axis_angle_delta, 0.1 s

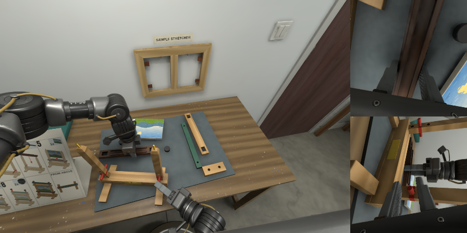R 312 22 99, 70 68 -23, 6 26 96, 26. L 509 136 43, 0 0 -100, 100 -4 0, 36. Base. Camera 129 -10 696, 66 -9 -75, -14 -99 0

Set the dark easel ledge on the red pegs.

right position: -1.4 -1.5 0.4; rotation: 0.37 0.46 0.81 5.0
left position: -0.7 -0.6 4.5; rotation: -0.52 -0.39 -0.76 3.3; gripper: 2.8
base: 0.0 0.0 0.0
